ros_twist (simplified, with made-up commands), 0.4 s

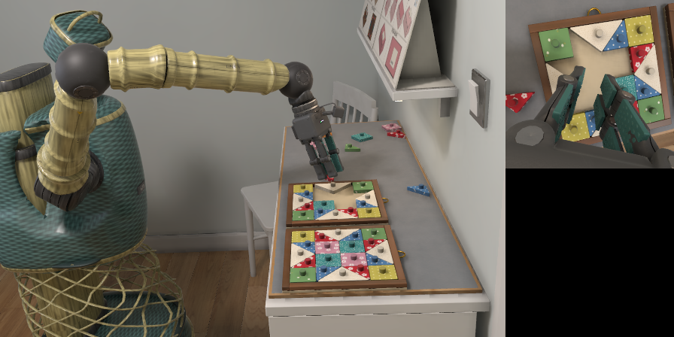R 816 -275 88, 32 -13 -94, -37 -93 0, 25. Base. Camera 904 -1588 629, -19 91 -37, 98 17 -9

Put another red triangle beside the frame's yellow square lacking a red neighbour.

twist: {linear: {x: 0.001, y: 0.207, z: -0.005}, angular: {x: -0.01, y: 0.00, z: -0.09}}
gripper: {position: 0.025}
cmd_vel: {linear: {x: 0.000, y: 0.000}, angular: {z: 0.000}}
